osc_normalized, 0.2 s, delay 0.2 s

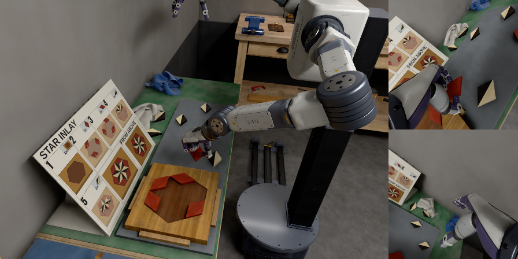R 516 70 443, 0 0 -100, 100 0 0, 96, tips 15 -12 123, 21 106 124, 4 106 125, -13 107 122, -28 104 102. L 418 380 67, -2 -4 -100, -90 44 0, 24, tips 17 -20 107, 17 -72 108, 6 -45 65, -10 -42 58, -22 -41 53. Camera 305 1139 711, 13 -80 -58, -98 -19 4

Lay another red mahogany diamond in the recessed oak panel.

[0.000, 0.000, 0.000, 0.000, 0.000, 0.000, -1.00, 0.000, 0.000, 0.000, 0.000, 0.000, 0.000, 0.000, 0.000, 0.000, 0.000, 0.000, 0.000, 0.000, 0.000, 0.000, -0.046, 0.277, -0.011, -0.016, 0.003, 0.068, 0.82, 0.000, 0.000, 0.000, 0.000, 0.000, 0.000, 0.000, 0.000, 0.000, 0.000, 0.000, 0.000, 0.000, 0.000, 0.000]
